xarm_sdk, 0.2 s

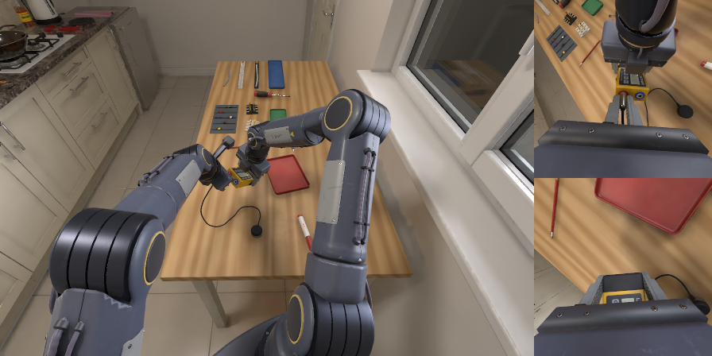R 565 -394 95, 33 7 -94, -94 -10 -33, 65. L 544 -301 174, 33 -51 -79, -94 -9 -33, 12. Camera 36 -53 750, 53 -43 -73, -63 -78 0
right.set_servo_cartesian([565.2, -393.9, 94.6, -160.5, 1.9, -83.5])
right.set_gripper_position(501)
left.set_servo_cartesian([544.3, -300.8, 173.7, -157.2, -30.5, -96.3])
left.set_gripper_position(90)

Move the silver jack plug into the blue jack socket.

right.set_servo_cartesian([565.1, -393.7, 95.6, -160.5, 2.1, -83.6])
right.set_gripper_position(424)
left.set_servo_cartesian([542.8, -297.2, 176.6, -157.2, -30.6, -96.4])
left.set_gripper_position(3)
